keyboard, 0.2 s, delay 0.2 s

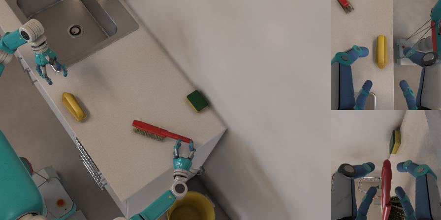R 251 1707 570, 16 6 98, -64 76 6, 54, tips 0 -34 123, 33 0 123, 0 33 123, -33 0 123. L -312 1526 790, 31 85 -42, -21 -38 -90, 80, tips 0 47 123, 46 0 123, 0 -46 123, -47 0 123. Camera 1775, 9 92 39, 100 -9 0

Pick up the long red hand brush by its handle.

R> d1 w2 x11 index -1 0 0 middle 0 -1 0 ring 1 0 0
